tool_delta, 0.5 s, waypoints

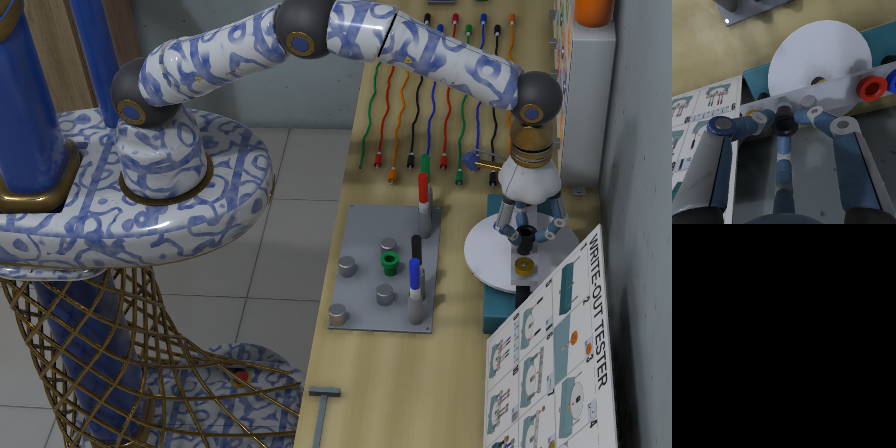R 206 1140 1181, 0 100 0, 81 0 59, 26, tips 0 -20 146, 18 11 146, -19 11 146. Base. Camera 1302, -5 68 73, 100 7 0

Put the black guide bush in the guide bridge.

R501499505500500500485t500511495i485492493m514491493 B500500500
